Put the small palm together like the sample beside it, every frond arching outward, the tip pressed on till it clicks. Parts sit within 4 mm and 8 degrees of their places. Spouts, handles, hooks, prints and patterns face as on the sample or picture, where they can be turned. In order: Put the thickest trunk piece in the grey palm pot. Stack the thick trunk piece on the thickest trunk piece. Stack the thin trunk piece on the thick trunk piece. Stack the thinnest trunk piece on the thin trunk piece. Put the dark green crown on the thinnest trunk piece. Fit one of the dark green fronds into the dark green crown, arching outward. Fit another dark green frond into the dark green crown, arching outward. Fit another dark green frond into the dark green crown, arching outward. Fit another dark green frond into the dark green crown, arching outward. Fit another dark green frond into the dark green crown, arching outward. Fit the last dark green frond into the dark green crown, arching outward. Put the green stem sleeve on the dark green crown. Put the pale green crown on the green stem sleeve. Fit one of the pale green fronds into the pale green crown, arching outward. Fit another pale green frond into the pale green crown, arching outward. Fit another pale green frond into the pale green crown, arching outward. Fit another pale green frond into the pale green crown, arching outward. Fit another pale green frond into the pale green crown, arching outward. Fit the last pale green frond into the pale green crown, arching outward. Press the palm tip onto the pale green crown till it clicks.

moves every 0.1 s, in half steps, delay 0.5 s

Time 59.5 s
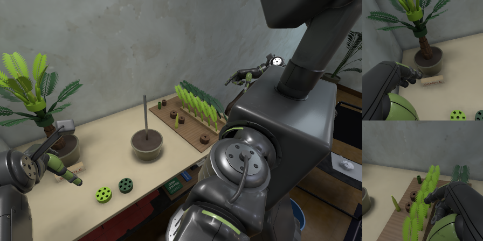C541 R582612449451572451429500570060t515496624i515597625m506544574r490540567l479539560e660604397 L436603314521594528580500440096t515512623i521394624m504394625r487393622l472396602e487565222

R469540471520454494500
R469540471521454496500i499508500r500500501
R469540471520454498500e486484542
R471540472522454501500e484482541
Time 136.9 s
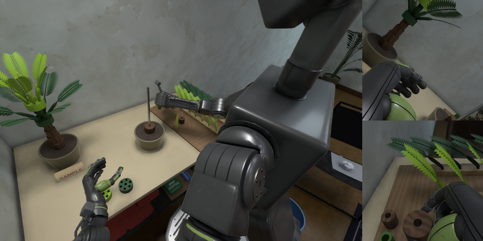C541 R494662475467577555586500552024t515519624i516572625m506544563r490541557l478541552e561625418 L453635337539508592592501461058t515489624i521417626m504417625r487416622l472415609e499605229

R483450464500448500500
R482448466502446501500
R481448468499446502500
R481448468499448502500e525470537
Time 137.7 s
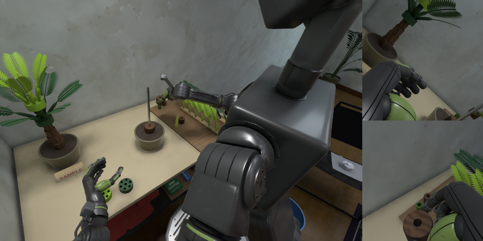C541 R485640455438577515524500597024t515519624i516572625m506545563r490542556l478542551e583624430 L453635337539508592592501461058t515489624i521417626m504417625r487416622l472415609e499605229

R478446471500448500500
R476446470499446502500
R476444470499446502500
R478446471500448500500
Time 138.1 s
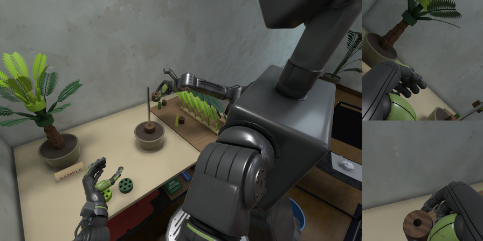C541 R480629447437577490483500599024t515519624i516572625m506545563r490542556l478542551e587616438 L453634337539508592592501461058t515489624i521417626m504417625r487416622l472415609e499605229

R479444469500448500500
R478444466498446499500
R478444464500446500500
R478444464499446502500
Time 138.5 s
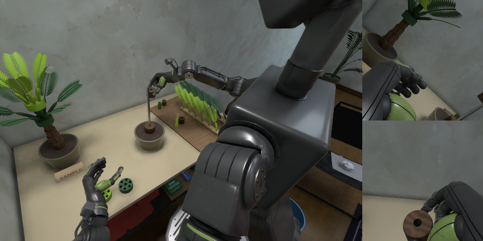C541 R474618439446577466446500584024t515519624i516572625m506545563r490542556l478542551e586608444 L453635337539508592592501461058t515489624i521417626m504417625r487416622l472415609e499605229

R481442463499448502500
R482442462500450500500
R485444459500456500500
R488450458499464502500
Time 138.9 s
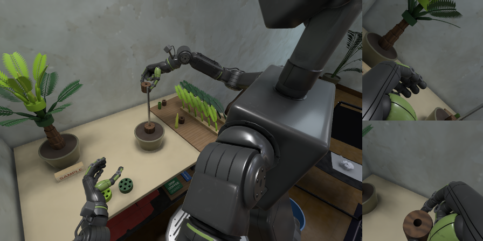C541 R470608433461577449421500561024t515519624i516572625m506545563r490542556l478542551e578599448 L453635337539508592592501461058t515489624i521417626m504417625r487416622l472415609e499605229

R494462465501478503500
R499476473502490501500
R502488486500496500500
hold
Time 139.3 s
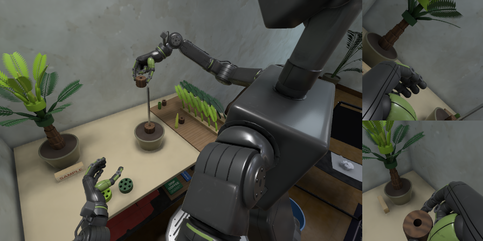C541 R465594423487577437402500520024t515519624i516572625m506545563r490542556l478542551e563592446 L453635337539508592592501461058t515489624i521417626m504417625r487416622l472415609e499605229

hold
hold
R518500499e516500509
R534500497
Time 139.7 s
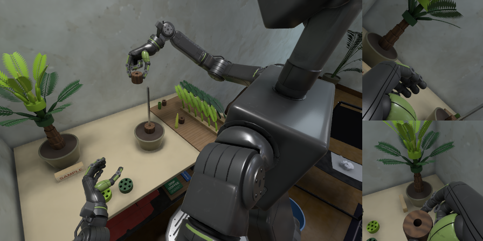C541 R463586415499577436400500501024t515519624i516572625m506545563r490542556l478542551e555586444 L453635337539508592592501461058t515489624i521417626m504417625r487416622l472415609e499605229

R547502497500500500500
R550506495
R536512498
R520516498
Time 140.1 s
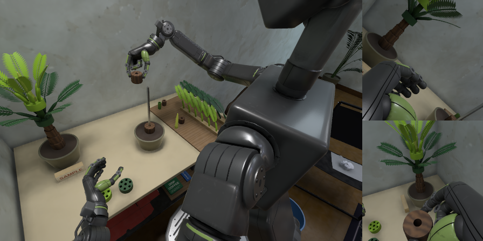C541 R463586414499577436400500501024t515519624i516572625m506545563r490542556l478542551e554586444 L453635337539508592592501461058t515489624i521417626m504417625r487416622l472415609e499605229

R509512500
hold
hold
hold
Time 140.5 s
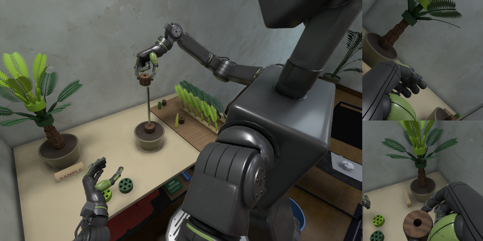C541 R472587414499577436400500501024t515519624i516572625m506545563r490542556l478542551e562589447 L453634337539508592592501461058t515489624i521417626m504417625r487416622l472415609e499605229

R504500500
R505504498501500498500
R504508500
R503510499
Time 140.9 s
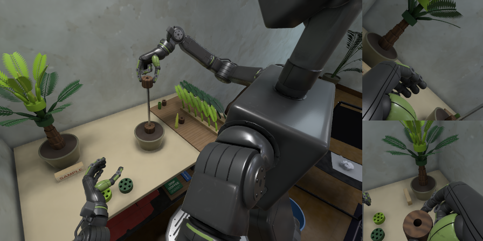C541 R474589414499577436400500501024t515519624i516572625m506545563r490542556l478542551e565591447 L453635337539508592592501461058t515489624i521417626m504417625r487416622l472415609e499605229

R502510501
R504508502
R504508500
R503508499
R502510501
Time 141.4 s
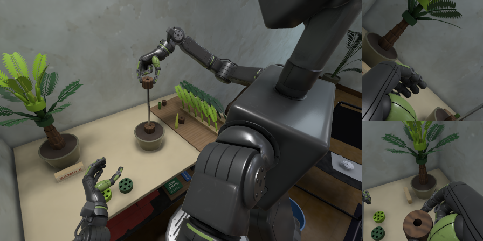C541 R474591413500577436400501501024t515519624i516572625m506545563r490542556l478542551e565591447 L453635337539508592592501461058t515489624i521417626m504417625r487416622l472415609e499605229

R502510501
R504506500
R504502500
hold
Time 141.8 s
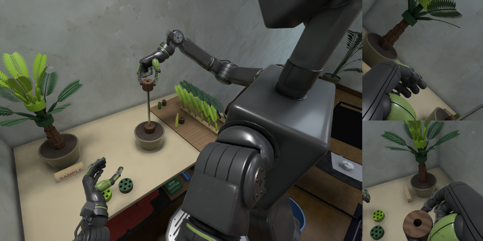C541 R474593413500577436400501501024t515519624i516572625m506545563r490542556l478542551e565592447 L453635337539508592592501461058t515489624i521417626m504417625r487416622l472415609e499605229

hold
R502500501
R502510501
R502526501
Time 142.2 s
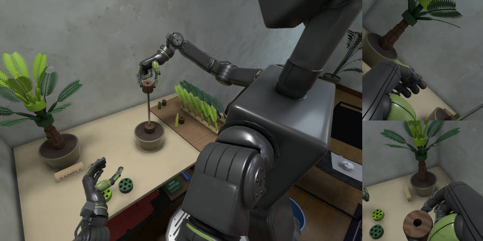C541 R474595413500577436400501501024t515519624i516572625m506545563r490542556l478542551e566593447 L453635337539508592592501461058t515489624i521417626m504417625r487416622l472415609e499605229

R504542502
R504554502
R503560499
R503564499
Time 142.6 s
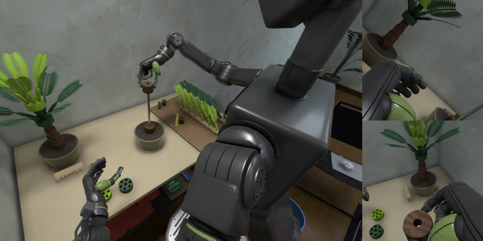C541 R474596413500577436400501501024t515519624i516572625m506545563r490542556l478542551e566594447 L453635337539508592592501461058t515489624i521417626m504417625r487416622l472415609e499605229

R503564499
R503564499
R503564499
R503564499
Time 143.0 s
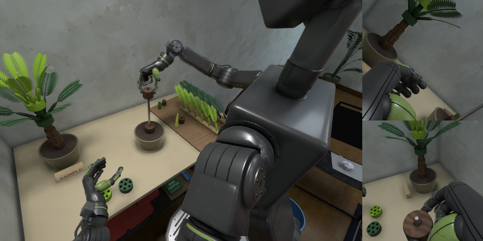C541 R474603413500577436400501501024t515519624i516572625m506545563r490542556l478542551e568598445 L453635337539508592592501461058t515489624i521417626m504417625r487416622l472415609e499605229

R503564499
R503564499
R503564499
R503562499
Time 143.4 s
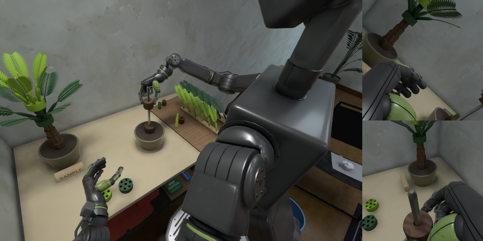C541 R474619413500577436400501501024t515519624i516573625m506545563r490542556l478542551e571604443 L453635337539508592592501461058t515489624i521417626m504417625r487416622l472415609e499605229

R503550499
R503536499
R503524499
R503516499
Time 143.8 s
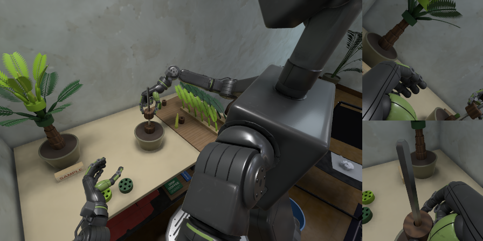C541 R474632413500577436400501501024t515519624i516573625m506545563r490542556l478542551e572610439 L453635337539508592592501461058t515489624i521417626m504417625r487416622l472415609e499605229

hold
hold
Rt501511498i501488498
Rt500504500i500496500
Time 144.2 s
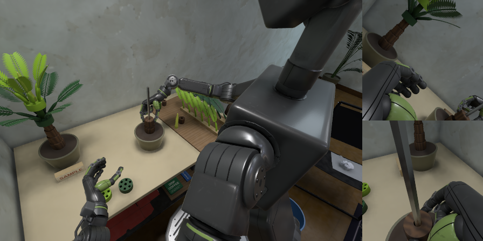C541 R474646413500577436400501501024t515520624i516573625m506545563r490542556l478542551e573614436 L453635337539508592592501461058t515489624i521417626m504417625r487416622l472415609e499605229

R503500499t500499500i500501500
Rt500497500i500503500
Rt500495500i500505500
Rt500493500i500507500m500499505r500500503l500498504
Rt500496500m500498507r500499504l500499503
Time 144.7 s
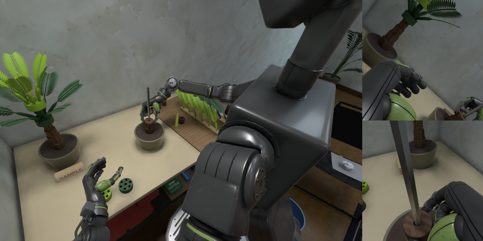C541 R474648413500577436400501501024t515519624i516573625m506545563r490542556l478542551e573615436 L453634337539508592592501461058t515489624i521417626m504417625r487416622l472415609e499605229

Ri500503500m500498508r500498507l501498506
Rm500500506r500499504l501500503
Rm500501505r500500504l500500503
R503496503r500500502l500500502
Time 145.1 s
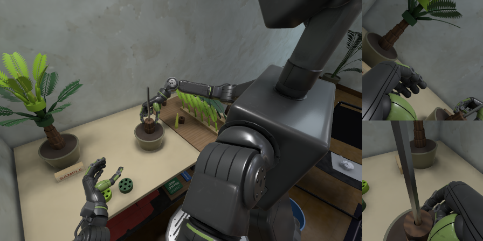C541 R474648413500577436400501501030t515515624i515577626m506545563r490542556l478542551e573615435 L453635337539508592592501461058t515489624i521417626m504417625r487416622l472415609e499605229

R502486512r500500502
R503476519r500500502
R503472523r500500502l501500501
R503472523
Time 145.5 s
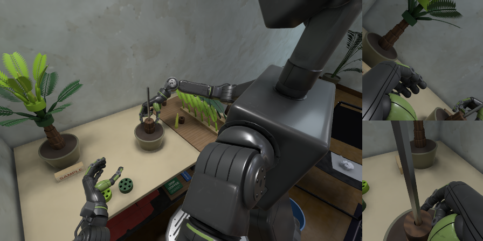C541 R474648413500577436400501501034t515512624i515581626m506543571r490541562l478540556e573615435 L453634337539508592592501461058t515489624i521417626m504417625r487416622l472415609e499605229

R503470523r500499501
R502472525l500499501
R504484526
R503500528502500501500
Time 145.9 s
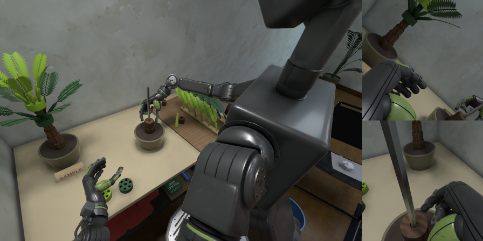C541 R474645415500577436400501501035t515512624i515581626m506544574r490541565l478540558e573614436 L453635337539508592592501461058t515489624i521417626m504417625r487416622l472415609e499605229

R507524540506502501500
R509550550511504500500
R509574554517504501500
R509588550519506502500
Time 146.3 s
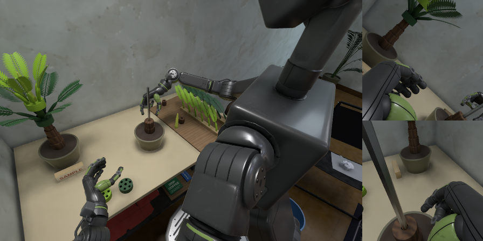C541 R474639421500577436400501501035t515512624i515581626m506544574r490540566l479539559e572611439 L453635337539508592592501461058t515489624i521417626m504417625r487416622l472415609e499605229

R507588529517506501500
R504578506515504500500
R501556492511502500500
R500536489506502501500
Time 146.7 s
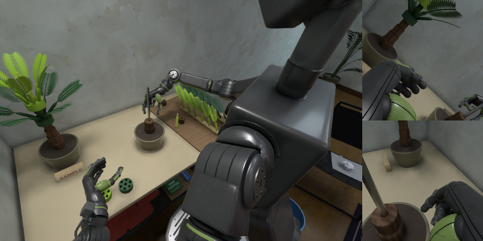C541 R475647431499581441400501503035t515512624i515581626m506544574r490540566l478539560e572611439 L453635337539508592592501461058t515489624i521417626m504417625r487416622l472415609e499605229

R501516494
hold
hold
hold
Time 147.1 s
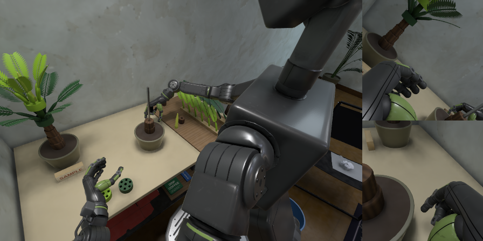C541 R476666436497587451400500506035t515512624i515581626m506544574r490540566l478539560e572615436 L453635337539508592592501461058t515489624i521417626m504417625r487416622l472415609e499605229

R502498490
R502498479
R502498475
R501496477e506500502
R500496476
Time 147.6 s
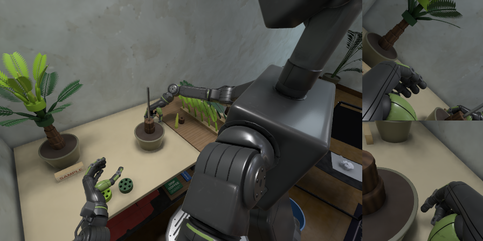C541 R476670435497588453400500507035t515512624i515581626m506544574r490540566l478539560e572616434 L453635337539508592592501461058t515489624i521417626m504417625r487416622l472415609e499605229

R500498470
R499498462
R498498455t505500501i503498500
R498498449t506500501
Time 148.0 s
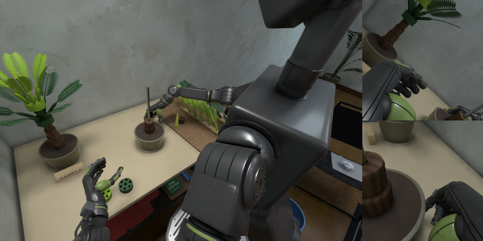C541 R476670431497588453400500507035t515512624i515581626m506544574r490540566l478539560e573617433 L453635337539508592592501461058t515489624i521417626m504417625r487416622l472415609e499605229

R498498445t506504500i503494500r500500499
R499500443t507510500i504486500m500500497r500500497l501501498
R498498445t507515498i504480499
R499498452t507514499m500500497r500500497l501501497
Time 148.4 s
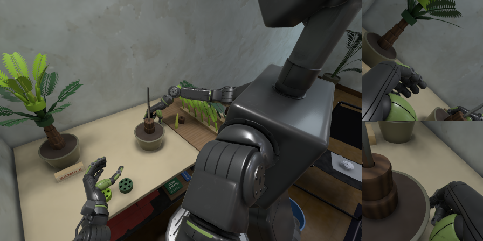C541 R476669429496589454400500508035t511513624i513583625m506544574r490540566l478539560e575617434 L453634338539508592592501461058t515489624i521417626m504417625r487416622l472415609e499605229

R499498452m500500497r500500497
R498498454m500500497r500500497l501500498
R498498454m500500497r500500497l500500498
hold
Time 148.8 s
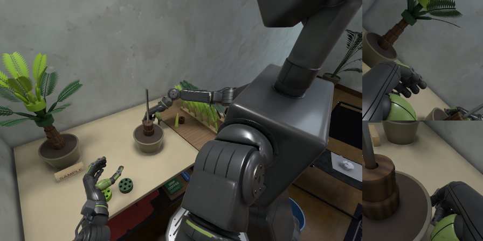C541 R475669425496589454400500508036t508514624i512586625m506544574r490540566l478539560e575619433 L453634338539508592592501461058t515489624i521417626m504417625r487416622l472415609e499605229

Rm500500497r500501497l500500498
hold
Ri504483499m500500497r500501497l500501498
R500498485498498499500m500500497l500501498
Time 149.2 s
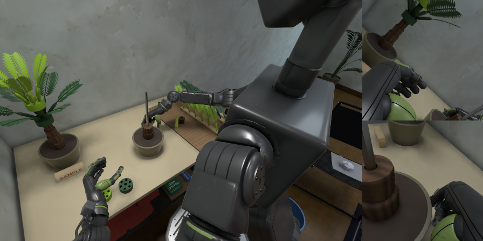C541 R475669419496589454400500508034t507515623i512585625m506544569r490540562l479540556e576620432 L453634338539508592592501461058t515489624i521417626m504417625r487416622l472415609e499605229

R502498496t508513499i503483499m500501498r500501498
R504496511m500501498l500501498
R504494521t506514499i502483499r500501499
R508488527t504506499i501491499r500502499
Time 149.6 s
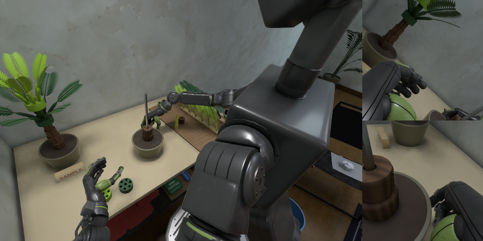C541 R475669416496588454400500508034t507515623i513584625m506544566r490541559l479540554e576620431 L453634337539508592592501461058t515489624i521417626m504417625r487416622l472415609e499605229

R520472528506500501500t502498500i501500500
R537456529513500499500t500489501i499510501m500499512r500498510l501497509
R554442532520500498500t500488501i499511501
R553448528520500498500t500491501
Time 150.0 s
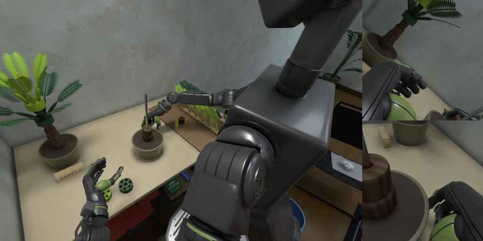C541 R475670417497588453400500507027t511519624i514578625m506545563r490541557l478541552e575620432 L453634337539508592592501461058t515489624i521417626m504417625r487416622l472415609e499605229

R530472515i500504500r500500502l500500502
R507494503503500499500r500500501
R500500500
hold
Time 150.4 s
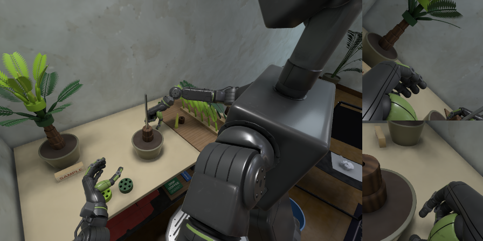C541 R479664423497590457400500507020t515523623i516572625m506544564r490542557l478541552e580617436 L453635337539508592592501461058t515489624i521417626m504417625r487416622l472415609e499605229

hold
R515488505502500501500
R531476509506500501500
R547466516515500500500
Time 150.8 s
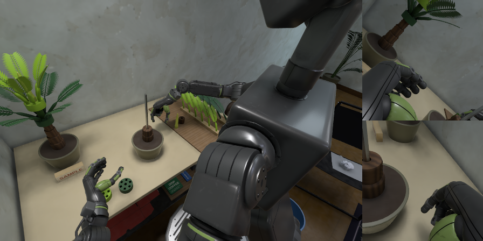C541 R486658427498594466400500507033t515514624i515580625m506544574r490540566l479539559e586614440 L453634337539508592592501461058t515489624i521417626m504417625r487416622l472415609e499605229

R561458524523500497500
R577462540531500498500
R584478554536502498500
R581508564537502496500
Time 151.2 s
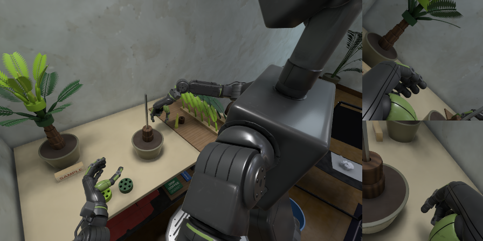C541 R487657427498594467400501507033t515514624i515580625m506544574r490540566l479539559e587613440 L453635337539508592592501461058t515489624i521417626m504417625r487416622l472415609e499605229

R571536563537500496500
R554550552529500498500
R538552538522500499500
R525544524516500498500
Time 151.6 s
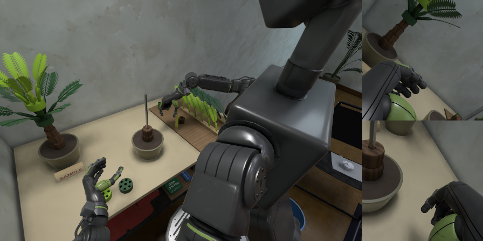C541 R499649434499599483400500508033t515514624i515580625m506544574r490540566l479539559e600607445 L453635337539508592592501461058t515489624i521417626m504417625r487416622l472415609e499605229

R514530513509500500500
R507514505
hold
hold
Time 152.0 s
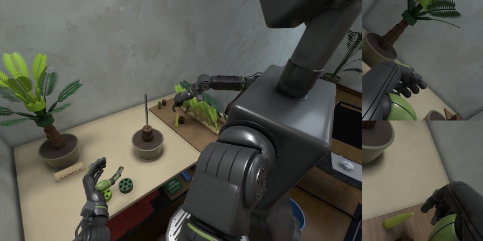C541 R515655448501600509400500509033t515514624i515580625m506544575r490540566l479539559e614602445 L453634337539508592592501461058t515489624i521417626m504417625r487416622l472415609e499605229

hold
R498510504
R497524507
R499532508
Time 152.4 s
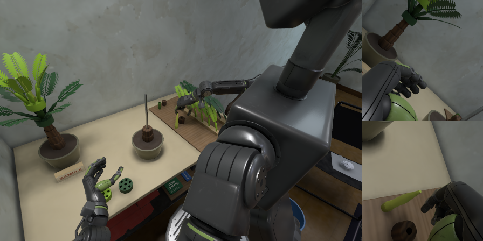C541 R518662452501599517400500508033t515514624i515580625m506544575r490540566l479539559e617602444 L453634337539508592592501461058t515489624i521417626m504417625r487416622l472415609e499605229

R500532509501502498500
R501534507
R499534506
R502530505
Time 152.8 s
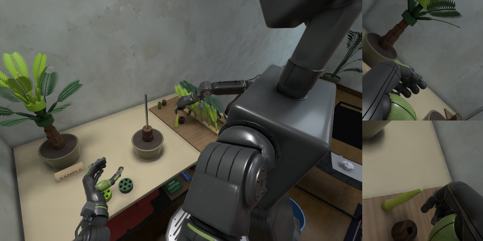C541 R518664452501599517400500508033t515514624i515580625m506544575r490540566l479539559e616603444 L453634337539508592592501461058t515489624i521417626m504417625r487416622l472415609e499605229

R503522503
R502512501
hold
hold
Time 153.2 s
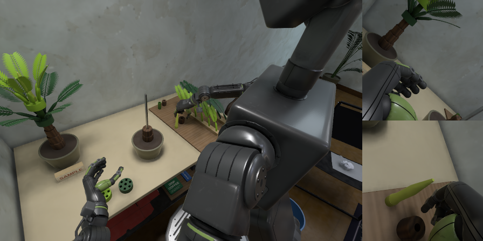C541 R518672454502598517400501509033t515514624i515580625m506544575r490540566l479539559e615606442 L453634337539508592592501461058t515489624i521417626m504417625r487416622l472415609e499605229

R502498501
Rt500506500i500495500
hold
Ri500495500
